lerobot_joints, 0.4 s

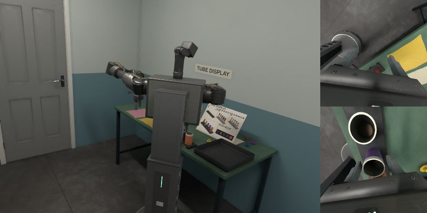R joints 85 0 -116 109 -67 -13 -34, 375 -30 887, 0 0 -100, 78 -62 0, 70. L joints 111 59 -119 120 -75 4 59, 431 400 1032, 0 0 -100, 100 1 0, 88. Torso joints 825. Base. Camera -1347 -240 1636, 93 23 -30, 26 -96 7
{"right_j1.pos": 85.4, "right_j2.pos": -0.1, "right_j3.pos": -116.0, "right_j4.pos": 109.3, "right_j5.pos": -66.6, "right_j6.pos": -12.9, "right_j7.pos": -33.9, "right_grip.pos": 64, "left_j1.pos": 110.7, "left_j2.pos": 59.1, "left_j3.pos": -118.8, "left_j4.pos": 119.6, "left_j5.pos": -75.3, "left_j6.pos": 3.8, "left_j7.pos": 58.7, "left_grip.pos": 80, "t1.pos": 825.5, "forward.pos": 0.0, "left.pos": 0.0, "turn_left.pos": 0.0}

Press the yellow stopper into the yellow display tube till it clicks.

{"right_j1.pos": 90.1, "right_j2.pos": 0.6, "right_j3.pos": -112.6, "right_j4.pos": 114.0, "right_j5.pos": -69.2, "right_j6.pos": -9.2, "right_j7.pos": -30.0, "right_grip.pos": 64, "left_j1.pos": 110.7, "left_j2.pos": 59.2, "left_j3.pos": -118.8, "left_j4.pos": 119.7, "left_j5.pos": -75.3, "left_j6.pos": 3.8, "left_j7.pos": 58.7, "left_grip.pos": 80, "t1.pos": 825.5, "forward.pos": 0.0, "left.pos": 0.0, "turn_left.pos": 0.0}
